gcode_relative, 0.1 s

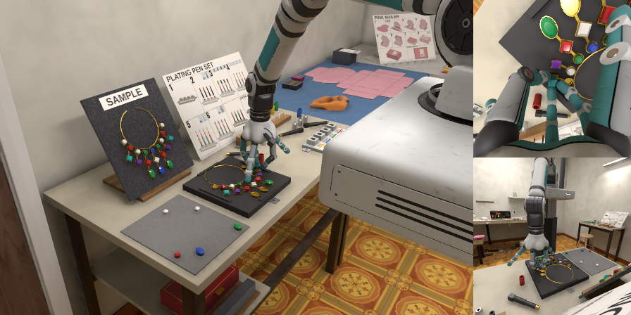R 621 -297 788, 0 0 -100, 100 5 0, 17, tips 0 -16 146, 106 -34 135, 10 13 147, -10 13 146, -109 -36 133. Base. Camera -3 551 1371, 57 -68 -47, -77 -64 0

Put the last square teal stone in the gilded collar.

G91 G1 X0.1 Y-0.2 Z0.8 A0.0 B0.0 C0.0 S20.7
M100 (ring) -0.6 1.5 0.0
